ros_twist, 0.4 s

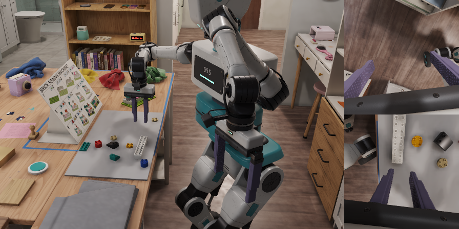R 314 -271 110, 0 0 -100, 80 -61 0, 36. L 354 471 287, 0 0 -100, 0 -100 0, 128. Base. Camera 838 1064 861, -41 -79 -45, -89 45 1

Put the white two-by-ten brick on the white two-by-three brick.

right_twist: {linear: {x: 0.074, y: 0.166, z: -0.088}, angular: {x: -0.01, y: -0.01, z: 0.15}}
right_gripper: {position: 0.036}
left_twist: {linear: {x: 0.000, y: 0.000, z: 0.000}, angular: {x: 0.00, y: 0.00, z: 0.00}}
left_gripper: {position: 0.128}
cmd_vel: {linear: {x: 0.000, y: 0.000}, angular: {z: 0.000}}
